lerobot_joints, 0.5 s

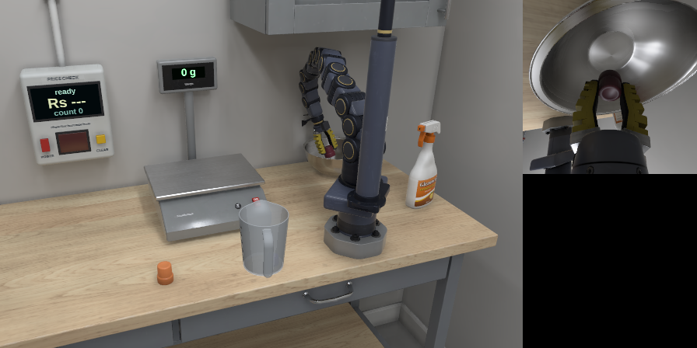R joints 38 22 12 14 -31 24 -6, 215 -412 92, -40 1 -92, -57 -78 25, 29. Camera -245 1134 721, 38 -82 -42, -91 -42 1
{"j1.pos": 38.2, "j2.pos": 22.0, "j3.pos": 11.9, "j4.pos": 14.3, "j5.pos": -31.3, "j6.pos": 23.7, "j7.pos": -6.1, "grip.pos": 33}

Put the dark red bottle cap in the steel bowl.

{"j1.pos": 39.3, "j2.pos": 24.1, "j3.pos": 17.8, "j4.pos": 12.2, "j5.pos": -16.6, "j6.pos": 21.2, "j7.pos": -21.0, "grip.pos": 7}
